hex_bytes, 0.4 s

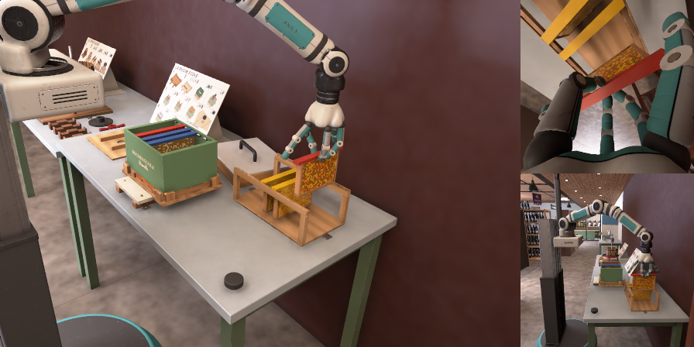R 194 468 1049, 1 100 0, 65 0 -76, 19, tips 0 -19 147, 101 -33 138, 10 14 146, -10 14 147, -102 -33 138. Base. Camera 718, 3 46 89, 100 -6 0

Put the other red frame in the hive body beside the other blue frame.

62445C668800800800F998008008007F880280D80F7FD800800800800800800800800800800
